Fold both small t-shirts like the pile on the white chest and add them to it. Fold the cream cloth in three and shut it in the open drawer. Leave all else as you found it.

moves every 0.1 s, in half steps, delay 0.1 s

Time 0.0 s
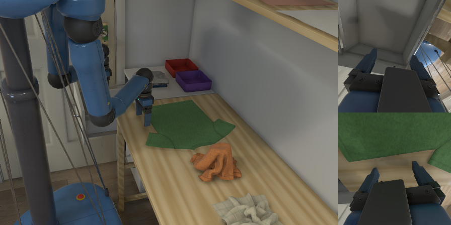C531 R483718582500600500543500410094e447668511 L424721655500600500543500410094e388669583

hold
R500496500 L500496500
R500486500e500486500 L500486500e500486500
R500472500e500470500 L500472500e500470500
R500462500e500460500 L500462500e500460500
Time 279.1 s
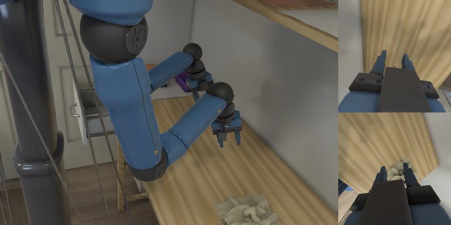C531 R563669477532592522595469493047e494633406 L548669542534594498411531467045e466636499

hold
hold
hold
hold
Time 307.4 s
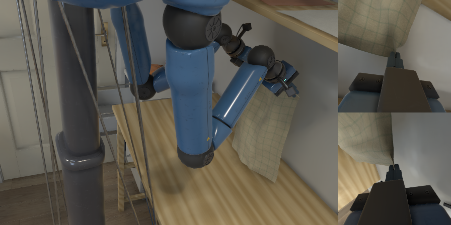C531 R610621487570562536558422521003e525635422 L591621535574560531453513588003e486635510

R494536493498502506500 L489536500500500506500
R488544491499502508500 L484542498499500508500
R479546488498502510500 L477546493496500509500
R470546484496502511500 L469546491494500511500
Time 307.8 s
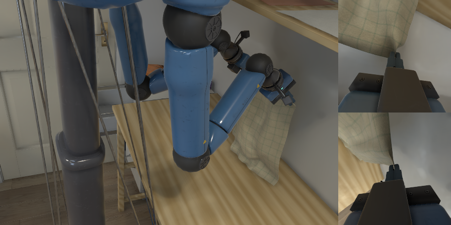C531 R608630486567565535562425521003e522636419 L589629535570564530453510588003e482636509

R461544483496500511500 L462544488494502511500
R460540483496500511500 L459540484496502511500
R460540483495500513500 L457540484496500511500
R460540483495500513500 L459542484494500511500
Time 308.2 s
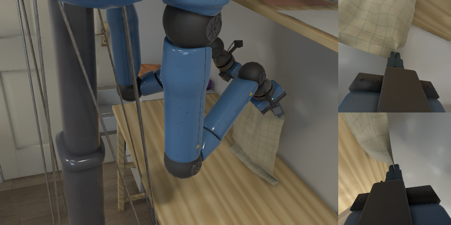C531 R600639482561572532569431523003e516636414 L580639531565571527453510588003e474637508

R461542483496500511500 L461542485494500511500
R461542485494500511500 L461540485496500511500
R461542485494500511500 L461540483496500511500
R461542483496500511500 L461542483494500511500
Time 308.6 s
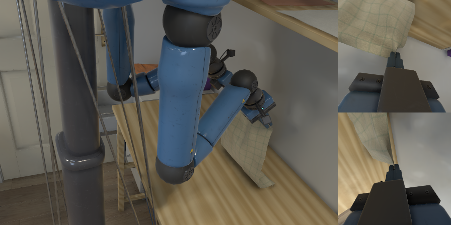C531 R591649478555578529574438526003e511637408 L571649528559577524452509587003e465637507

R460542483496500511500 L461542485494502511500
R460542483494500511500 L461542485496502511500
R461542485494500511500 L461542485496500511500
R461540485494500511500 L461542483494500511500
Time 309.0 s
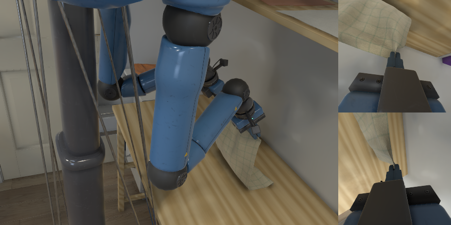C531 R582658475548584526579446528003e506636402 L563658525553583520452509587003e457636507

R461540483496498511500 L461542483494500511500
R461542483496498511500 L461542485496500511500
R461542483494500511500 L459540484496500511500
R461542485494500511500 L459540484494500511500
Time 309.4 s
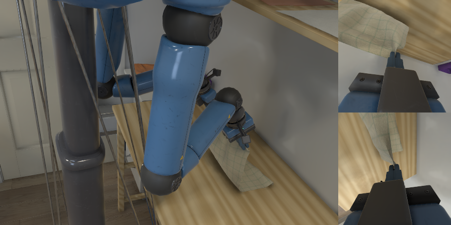C531 R573668471541588523583454531003e502635397 L554668521546587517451508587003e450635507

R461542485496500511500 L461542485494502511500
R461540483496500511500 L461542485496502511500
R461540483494500511500 L461542483496500511500
R461542485494500511500 L461542483494500511500
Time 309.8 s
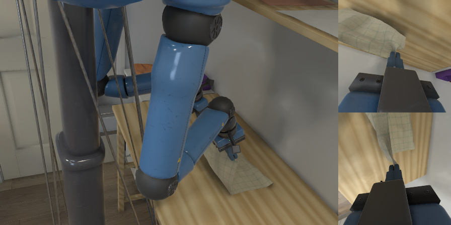C531 R565677468534592519587462532003e500634392 L545677517538591513451508587003e444633507

R461542483496498511500 L461542485493500512500
R461540483496498511500 L461540485495500513500
R465538485494500511500 L464538487496502511500
R468534488494500511500 L470534489494502511500
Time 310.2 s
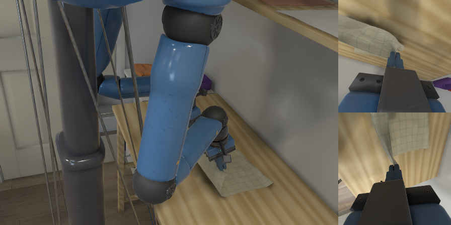C531 R556687464526595516589470534003e498633388 L536687514530595509451507587003e439632507

R476526491496500509500 L476526491495500509500
R483518494498500506500 L483518494497500507500
R491510496 L491508496
hold
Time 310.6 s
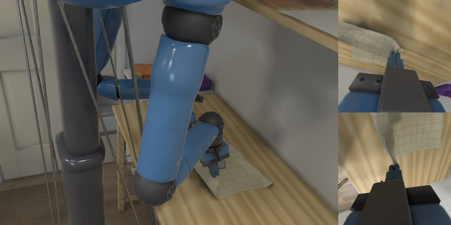C531 R551692463521597513591476535003e498633386 L532692512524597506451507587003e438631507

hold
L500500500
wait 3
R495498496499500502500 L494500498499500502500
R489498494499500504500 L489500496
R481500493498500506500 L481498493499500504500
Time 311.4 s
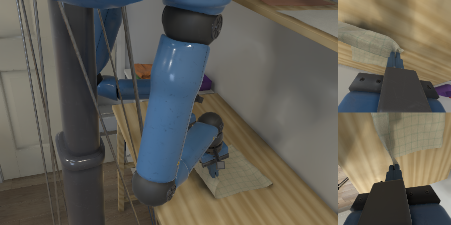C531 R551692462520597513591477535003e498633386 L531692512523597506451507587003e437631507

R476500491498500506500 L476498491498500506500
R475500488496500505500 L474500490496500505500
R473502487495500507500 L472502489496500505500
R472502489497500507500 L472502489498500506500
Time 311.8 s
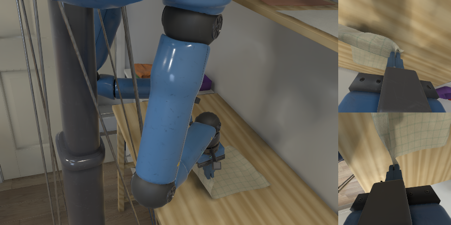C531 R546692460516598511592481535003e498632383 L526692510520598504451507587003e434630508

R472500489497500507500 L470502489498500506500
R470500489496498509500 L471502487498500506500
R472502489496500509500 L473500487498500506500
R475502488495500507500 L474500490498500506500
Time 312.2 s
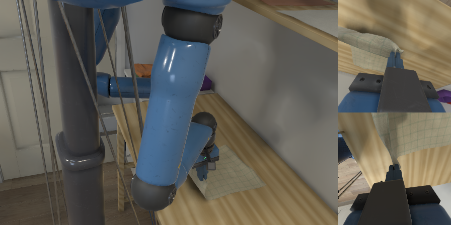C531 R539692458510599509592487536003e498631381 L520692507516599502451506587003e430628509

R478502490496500505500 L478502491498500506500
R483502494499500504500 L483502494498500506500
R487502495499500504500 L487502495
R493500497 L493502497499500502500
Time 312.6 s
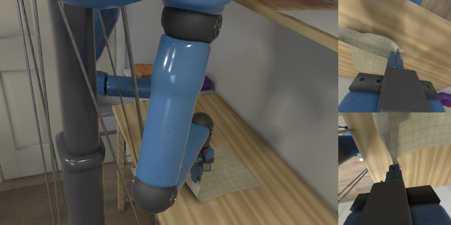C531 R534693456506600506593492536003e499631379 L515693505512599500451506587003e428627510

hold
hold
hold
R507502505 L507500505500502500500
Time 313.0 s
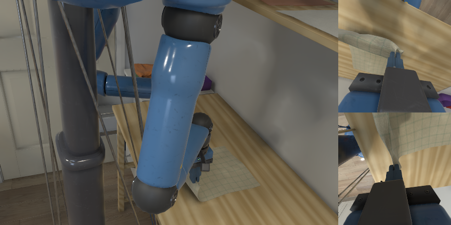C531 R533693456505600506593493536003e499630379 L514693505511599500450506587003e428627511

R515502510497498501500 L515502510499504502500
R523504513497498503500 L522504515500504504500
R530508518497500503500 L526506516500504504500
R533510521497500503500 L529510520500504504500
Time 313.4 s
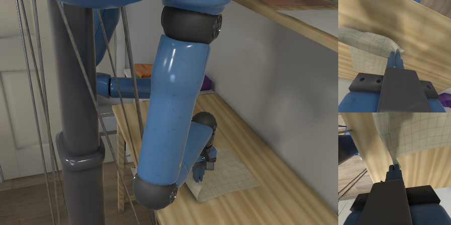C531 R537694458504600504593495537003e499632383 L517694507509600500453505588003e431629508

R533512521496498505500 L533512521500502506500
R533512521496498505500 L533514521498500506500
R533514521496500505500 L531514520497500507500
R533516519497500507500 L532516518497500507500
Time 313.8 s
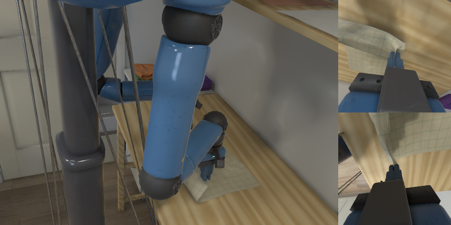C531 R545697463500600502592499538003e502635393 L524697512505600498454504589003e441632505

R533518519497498507500 L532518518498500506500
R530522518498498506500 L528522517498500506500
R528524517498500506500 L528524517498500506500
R528526517497500503500 L526526516498500506500
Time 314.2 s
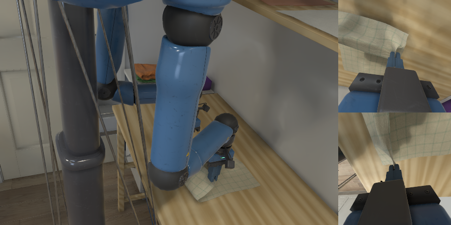C531 R552702467494600500592505539003e507636402 L531701516500600496454503589003e451635505

R526528516497500503500 L524528516499500504500
R524532516499498504500 L523530513499500504500
R523532513499498504500 L521532512499500504500
R523532513499500504500 L519534512497500503500
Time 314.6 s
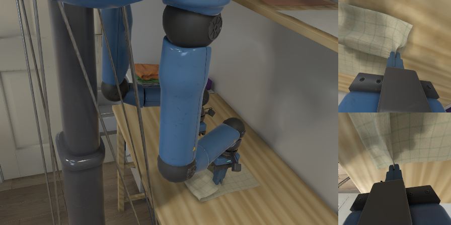C531 R558709470491600498591509539003e512637410 L537708519496600495454503589003e461636506

R519534512499498504500 L517534511497500503500
R515532510499498504500 L515532510499500504500
R512530507499500504500 L512530507499500504500
R507524505 L507524505
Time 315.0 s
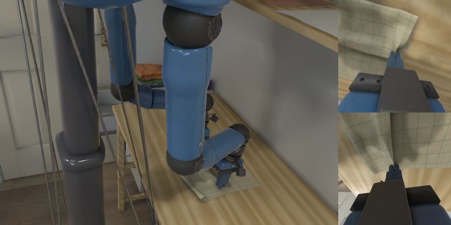C531 R562716473488599496591513540003e518636416 L540716521493599493453503588003e468637508

R504518501499500502500 L504516501
L500508500
hold
hold
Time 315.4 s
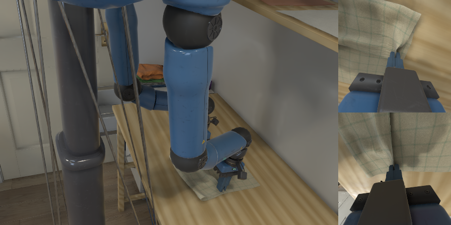C531 R563719473487599496591514540003e520636419 L541719522492599492453503588003e471637508

hold
R502500501500500500513 L499498502499500502513
R506498502500500500523 L498498506499500502523
R507498505 L496498509
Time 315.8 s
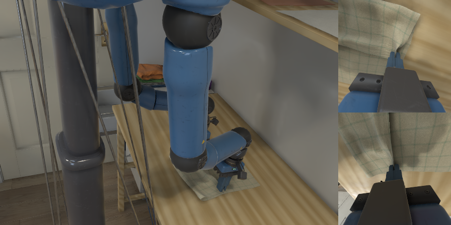C531 R563719473487599496591514540004e520636419 L541719522492599492453503588003e471637508

R509498505500500500519 L496496509500500500527
R509496505 L496496509
R509494504 L496494511500500500512
R513490505 L494490515
